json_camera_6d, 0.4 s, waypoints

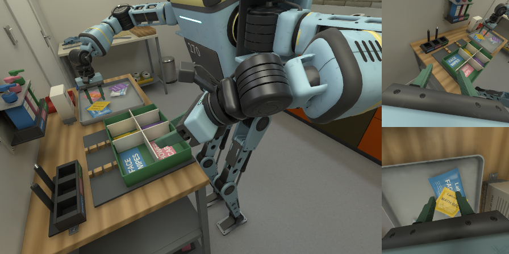R -468 -138 1027, 8 80 59, -84 37 -39, 49. L -44 10 429, -70 33 63, 37 -59 72, 60. Base. Camera 1352, -9 -80 -59
{"right": {"position": [-0.468, -0.138, 1.027], "rotation": [0.537, 0.463, -0.705, -0.840, 0.374, -0.394], "gripper": 0.049}, "left": {"position": [-0.044, 0.010, 0.429], "rotation": [-0.605, -0.741, -0.293, 0.373, -0.588, 0.718], "gripper": 0.060}, "base": [0.000, 0.000, 0.000]}

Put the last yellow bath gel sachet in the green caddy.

{"right": {"position": [-0.465, -0.099, 1.055], "rotation": [0.537, 0.462, -0.706, -0.839, 0.381, -0.389], "gripper": 0.049}, "left": {"position": [-0.044, 0.009, 0.429], "rotation": [-0.605, -0.741, -0.293, 0.373, -0.588, 0.718], "gripper": 0.060}, "base": [0.000, 0.000, 0.000]}
